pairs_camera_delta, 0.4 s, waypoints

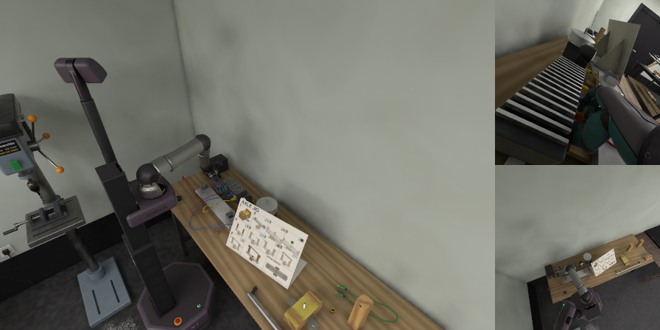R -163 196 1819, 27 81 52, 57 30 -76, 10, tips 18 29 106, 18 65 107, 6 43 73, -10 40 65, -21 39 58. Base. Camera 1229, -3 -82 -57

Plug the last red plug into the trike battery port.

position x=-36 y=-42 z=-5 rotation rx=+1.7 ry=-4.7 rz=-5.9 grip=-1 thumb thumb_x=+0 thumb_y=+0 thumb_z=+0 index index_x=+0 index_y=+0 index_z=+0 middle middle_x=+0 middle_y=+0 middle_z=+0 ring ring_x=+0 ring_y=+0 ring_z=+1 little little_x=+0 little_y=+1 little_z=+2 | base forward=+0 left=+0 turn_left=+0.0
